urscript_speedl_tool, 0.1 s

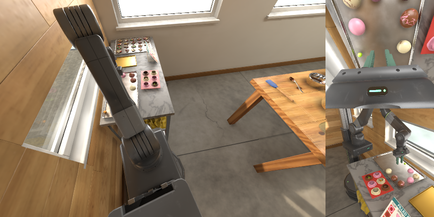R -342 614 672, 0 100 0, 99 0 13, 30. Base. Camera 692, 0 83 56, 100 0 0

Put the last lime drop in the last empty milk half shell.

speedl(in_tool([-0.067, -0.196, 0.010, -0.01, 0.00, -0.03]), a=5)
rq_move(184)
set_base([0.000, 0.000, 0.00])
